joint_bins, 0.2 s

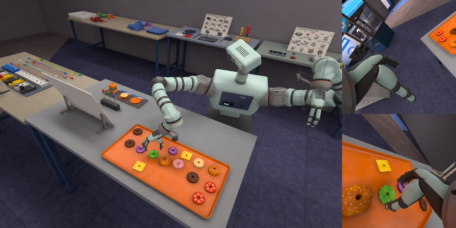R joints 101 76 -83 95 -153 115 -111, 605 -379 54, 0 -1 -100, 40 -92 1, 63, tips 13 1 104, 18 77 105, 4 77 105. L joints 124 84 -54 106 141 -128 98, 483 243 331, 0 0 -100, -100 0 0, 81, tips 13 10 103, 18 -89 104, 3 -90 105. Torso joints 137. Base. Camera 1221 -133 782, -77 -20 -61, -28 96 4

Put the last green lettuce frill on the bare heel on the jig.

120 126 128 128 127 121 136 199 128 128 128 128 128 128 128 128 128 128 128 128 128 128 128 128 255 128 128 128 128 128 128 128 128 128 128 128 128 128
